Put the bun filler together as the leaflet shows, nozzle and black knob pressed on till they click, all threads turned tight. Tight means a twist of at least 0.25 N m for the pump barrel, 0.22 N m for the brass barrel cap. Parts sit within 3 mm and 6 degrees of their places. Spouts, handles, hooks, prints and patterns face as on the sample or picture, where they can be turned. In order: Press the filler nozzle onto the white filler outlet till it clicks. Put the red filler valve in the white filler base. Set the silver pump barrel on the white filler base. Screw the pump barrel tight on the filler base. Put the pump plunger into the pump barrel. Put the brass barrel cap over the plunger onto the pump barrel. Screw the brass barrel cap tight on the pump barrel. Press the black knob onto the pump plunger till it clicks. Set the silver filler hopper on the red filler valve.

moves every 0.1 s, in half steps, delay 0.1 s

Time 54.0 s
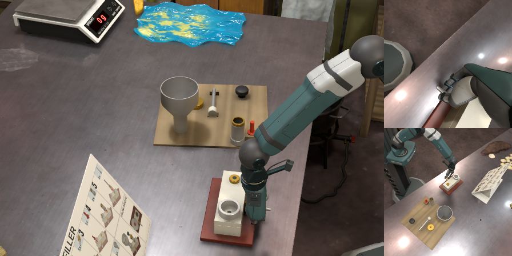C541 R542825544516579560486562423006t518535624i522555625m505556625e598709554

hold
hold
R500500500
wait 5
Rt497521492
hold
hold
R498500501t498512496i499493497m500495498
R494500500t500501500i500499500m500499500
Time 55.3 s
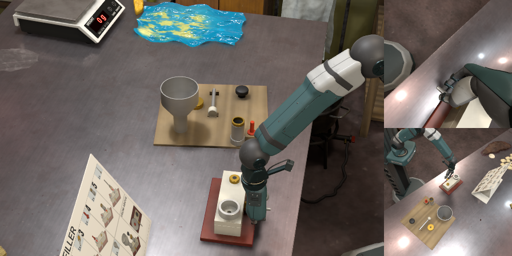C541 R542825544516579560486562423006t517535624i522555625m505556625e599708554

R492498501t500498500i500502500m500502500
R492498501t500496500i500504500m500504500
Rt499492500i500510500m500510500
Rt499492500i500511500m499511500
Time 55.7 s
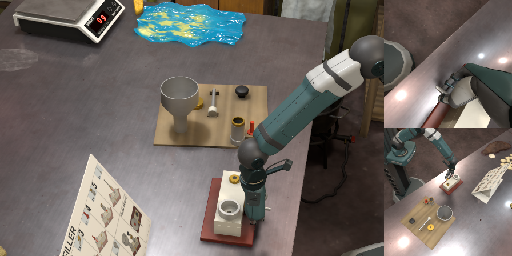C541 R541825544516579560486562423012t517532625i522558625m505558625e598709554

Rt499495500i499508500m499512500
Rt499499500m499512501
R497504499m498511501
Rm498511502
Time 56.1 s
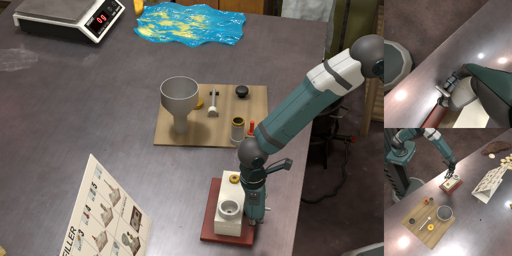C541 R541824544516579560486562423025t516526625i521568625m505564623e598708554

Rm498511503
Rm499511503
R499502498500500500500m499511503
R501492491500498500500m499512504
R503476484
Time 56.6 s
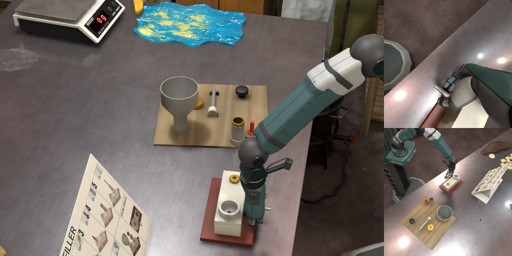C541 R541824544515579560486561422027t516526625i521568625m504568624e599708554

R504456482499496498500
R504442482499494498500m501495499
R502438487500496500500m501491498
R500446494
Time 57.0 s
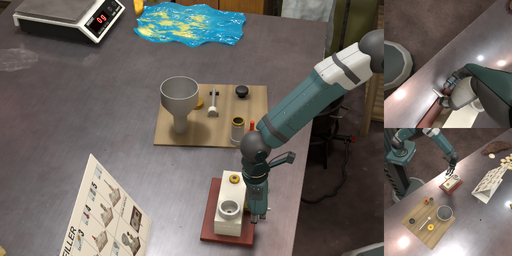C541 R542814540513579560488561422030t516526625i521568625m503574627e603704553

R499462496
R499478498m500498500
R499490498
hold
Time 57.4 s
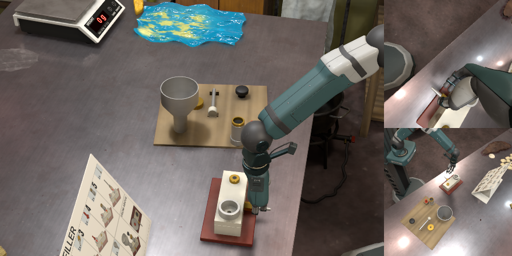C541 R541807539513579560488561422027t516526625i521568625m504568625e606701554

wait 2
Rt499499500i500501501
Rt499492501i501510502m500505501
Rt499479501i501520502m501518502
Rt500468499i502531499m502530501
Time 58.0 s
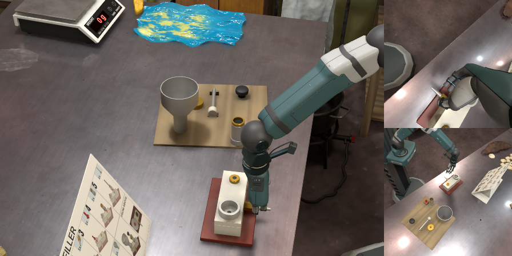C541 R541806539513579560488562422034t515522625i521573627m504570626e606701554

Rt501469497i502528497m502531499
Rm502523498
Ri501508498
hold
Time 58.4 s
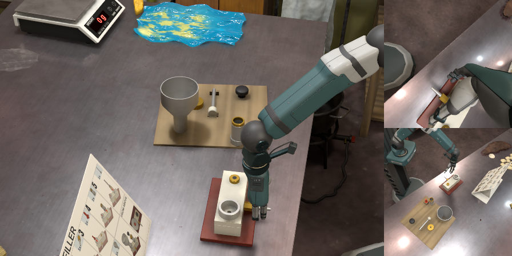C541 R541806539513579560488562422096t516489623i524605624m506605626e606701554

hold
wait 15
R501498508501504502500t500506501i500496501m500497499
R500496519499512504500t500517501i500484501m500488499
R498494532498520507500t499517501m500488500
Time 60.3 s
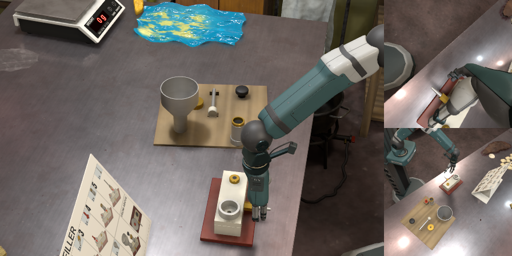C541 R541806540513579560487561422096t516489623i524605624m507606625e606701554

R498492543497528510500t499514500i500487500m500487500
R498490549497532510500t500513500i500488500m500487500
R497488554498534511500t500515500i500487500m500488500
R497490554496536512500t500515500i500488500m500488500
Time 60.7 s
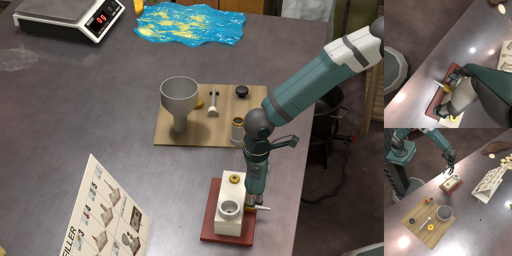C541 R541805548520581555469559425065t515508624i524587625m507590625e609697559

R497490554496536512500t500512500i500488500m500488500
R499492553496534512500t500502500i500495500m500488500
R497492554496534512500t500501500i500495500m500495500
R497494554495534510500t500502500i500497500m500495500
